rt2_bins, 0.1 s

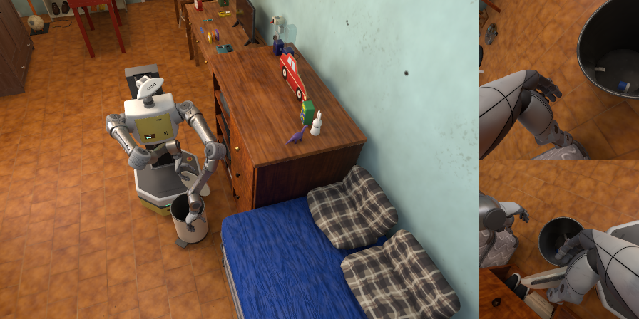R 354 161 590, 34 71 -61, 25 -70 -67, 59, tips 12 13 134, 25 88 136, 6 89 135, -11 89 131. L 639 138 412, 15 45 -88, -8 89 44, 74, tips 11 -6 134, 25 -96 135, 7 -96 136, -11 -97 132. Camera 1747 93 2315, -63 19 -76, 29 96 0

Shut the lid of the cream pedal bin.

0 128 128 128 128 128 128 110 128 128 128 128 128 128 128 128 128 128 128 128 128 128 128 128 128 128 73 128 128 128 128 128 128 128 128 128 128 128 128
